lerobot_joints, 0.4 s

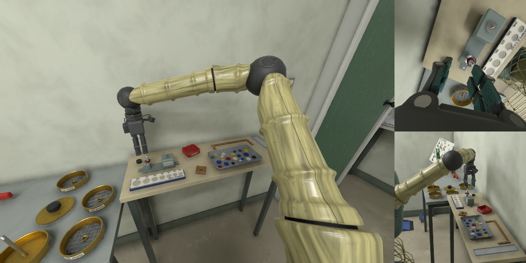R joints 129 24 63 99 -56 -77 -31, 709 4 115, 1 1 -100, -100 -6 -1, 46. Torso joints 436. Camera 134 -37 464, 82 -35 -46, -39 -92 0
{"j1.pos": 129.1, "j2.pos": 23.8, "j3.pos": 62.8, "j4.pos": 98.6, "j5.pos": -55.9, "j6.pos": -77.1, "j7.pos": -30.9, "grip.pos": 41, "t1.pos": 436.0}

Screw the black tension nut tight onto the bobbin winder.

{"j1.pos": 122.4, "j2.pos": 20.4, "j3.pos": 64.3, "j4.pos": 93.1, "j5.pos": -60.1, "j6.pos": -76.5, "j7.pos": -48.3, "grip.pos": 37, "t1.pos": 436.2}
